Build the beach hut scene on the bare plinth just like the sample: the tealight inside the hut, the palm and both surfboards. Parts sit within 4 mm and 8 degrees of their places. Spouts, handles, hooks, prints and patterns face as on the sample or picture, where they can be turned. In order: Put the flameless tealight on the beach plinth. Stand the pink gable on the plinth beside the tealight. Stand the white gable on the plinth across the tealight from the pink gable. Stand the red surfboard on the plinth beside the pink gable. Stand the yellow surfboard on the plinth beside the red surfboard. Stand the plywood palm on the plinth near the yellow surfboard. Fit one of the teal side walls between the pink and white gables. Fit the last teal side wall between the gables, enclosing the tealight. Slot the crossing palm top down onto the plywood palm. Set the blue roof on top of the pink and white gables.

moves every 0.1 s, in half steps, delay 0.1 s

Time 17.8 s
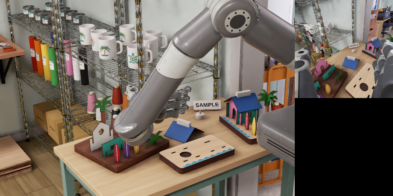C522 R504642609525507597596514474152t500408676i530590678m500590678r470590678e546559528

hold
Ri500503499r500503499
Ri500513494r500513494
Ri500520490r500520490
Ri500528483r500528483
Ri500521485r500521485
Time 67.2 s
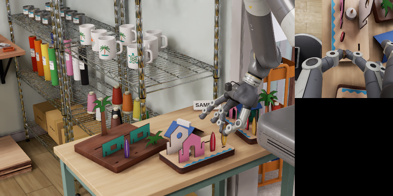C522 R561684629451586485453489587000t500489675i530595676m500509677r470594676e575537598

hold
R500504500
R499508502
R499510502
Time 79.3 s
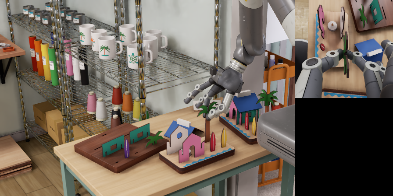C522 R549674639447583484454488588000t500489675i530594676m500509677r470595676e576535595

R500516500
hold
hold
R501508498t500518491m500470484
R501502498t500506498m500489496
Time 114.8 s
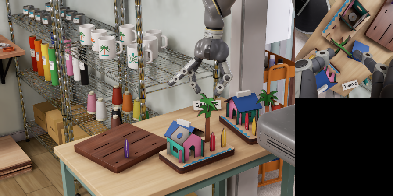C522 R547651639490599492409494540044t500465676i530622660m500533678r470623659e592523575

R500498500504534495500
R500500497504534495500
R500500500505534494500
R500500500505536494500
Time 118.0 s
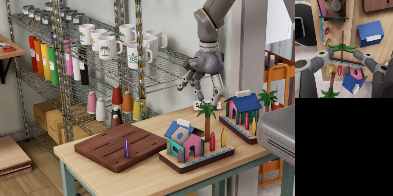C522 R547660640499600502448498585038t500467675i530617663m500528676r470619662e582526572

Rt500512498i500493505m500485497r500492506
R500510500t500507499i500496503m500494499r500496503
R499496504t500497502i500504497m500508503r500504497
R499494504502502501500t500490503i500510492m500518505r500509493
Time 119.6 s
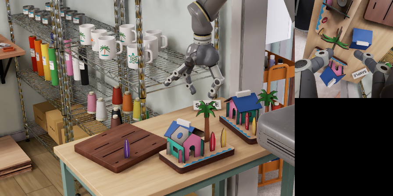C522 R543654646499600505415497553048t500463676i530625657m500535678r470625657e584526575

R487500518503466500500
R488500519503466500500
R490500517504464501500
R490500517504464501500
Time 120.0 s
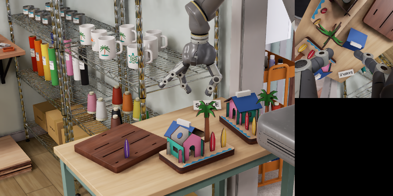C522 R540655651497600508403496524048t500463676i530625657m500535678r470625657e583526578

R490498517504466501500
R488500519504466501500e494504508
R488500519503466502500
R488500516503466502500
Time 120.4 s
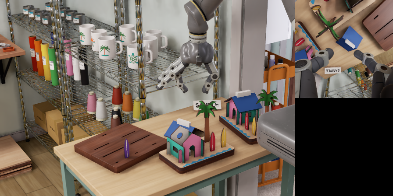C522 R537654654495599509400495501048t500463676i530625657m500535678r470625657e583527580

R490500517504464501500
R490502517503464502500
R490508517503466502500
R490520517503466502500
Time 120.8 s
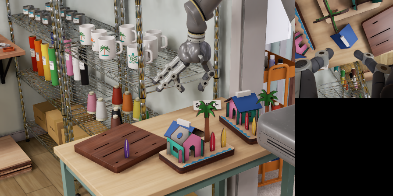C522 R535655658491599510404494473048t500463676i530625657m500535678r470625657e583528584

R490536517503466502500
R488552519503466502500
R488566519502466504500
R490572517502466504500
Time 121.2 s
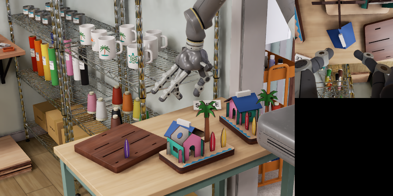C522 R532668662486599508417493445048t500463676i530625657m500535678r470625657e579532593

R491574518502466504500
R491570516502468504500e485536554
R492560514502472504500
R493544510502480504500
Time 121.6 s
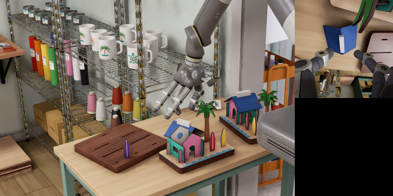C522 R530682666483598506430492429048t500463676i530625657m500535678r470625657e576540605

R498526506502488501500
R499512502
hold
hold
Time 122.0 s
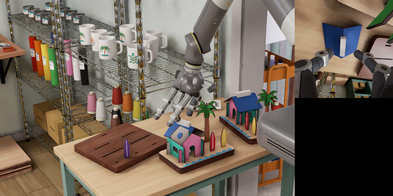C522 R529685666482598506434493425048t500463676i530625657m500535678r470625657e576542608

R502498501
hold
hold
R500500500t500505500m500496500
R500504500m500495500
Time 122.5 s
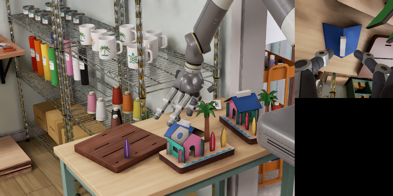C522 R529685666482598506434493425047t500464676i530625657m500534678r470625657e576542608

R502508501t500506500m500495500
R502510501t500506500m500495500
R500510500t500501500m500499500
R500510500t500507498i500497502m500490497r500498502
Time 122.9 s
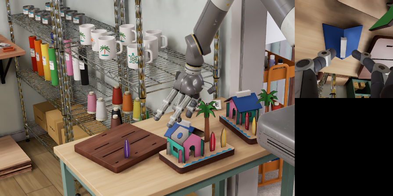C522 R529687666482598506434493425035t500470676i530625657m500528678r470625657e575543609

R500510500t500502500i500500501m500497500r500499500
R500508500t500506498i500499501m500493498r500499501
R500508500t500499500i500502499m500502501r500501499
R500508500t500499501m500502501r500504496
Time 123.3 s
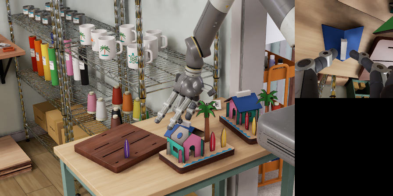C522 R529689667482598506434493425025t500474675i530624657m500523677r470622659e575545610

R500510500r500503497
R500510500
R500508500r500504497
R502504501
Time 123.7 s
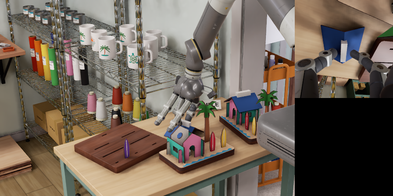C522 R529691667482598506434493425030t500472676i530625657m500525678r470623659e574546611

Rr500502498
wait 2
R500502500t500506500m500495500
R501504498
Rt500506500m500495500
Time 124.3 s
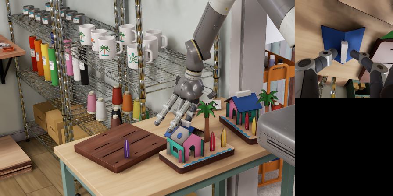C522 R529692667482598506434493425023t500475676i530625657m500522678r470625657e574546612

Rt500506500m500495500
R500500500t500506500m500495500
Rt500506500m500495500
Rt500506500m500495500
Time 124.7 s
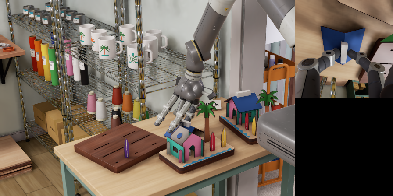C522 R529692667482598506434493425013t500481676i530625657m500517678r470625657e574546612

Rt500501500m500499500
Rt500510496i500498502m500485494r500496503
Rt500519491i500494505m500471485r500493506
Rt500526486i500492507m500462477r500493506
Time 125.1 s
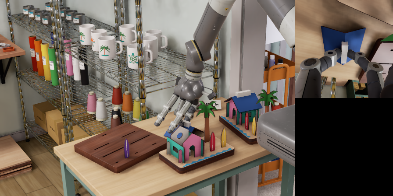C522 R529692667482598506434493425007t500484676i530621660m500515678r470620661e574546612

R500498500t500525487i500492506m500463479r500492506
R500492500t500525487i500492506m500462479r500492506
R500482500i500492506r500492506
R500464500i500492505r500492505
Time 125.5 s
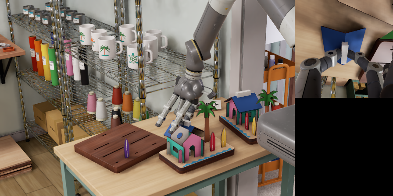C522 R529690666482598506434493425007t500485675i530612668m500515677r470611668e575545611

R500446500i500492505r500492505
R500428500i500494504r500492505
R500418500i500493504r500492505
R500412500
